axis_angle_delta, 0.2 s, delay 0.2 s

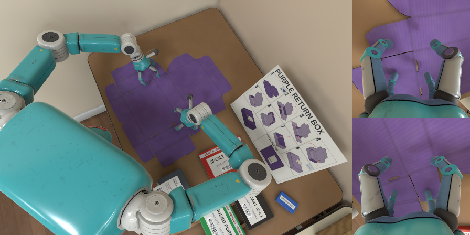R 421 -149 36, 5 33 -94, -13 -93 -34, 99, tips 0 -56 123, 56 0 123, 0 56 123, -56 0 123. L 533 127 37, 5 -33 -94, 14 -93 34, 98, tips 0 56 124, 55 0 123, 0 -55 123, -55 0 123. Base. Camera 122 -297 1018, 28 18 -94, 53 -85 -1

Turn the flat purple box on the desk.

right position: 0.0 0.0 -0.4; gripper: 10.0; thumb: 0.0 0.0 0.0; index: 0.1 0.0 0.0; middle: 0.0 0.1 0.0; ring: -0.1 0.0 0.0
left position: 0.0 0.0 -0.5; gripper: 10.0; thumb: 0.0 0.0 0.0; index: 0.1 0.0 0.0; middle: 0.0 -0.1 0.0; ring: -0.1 0.0 0.0
base: 0.0 0.0 0.0
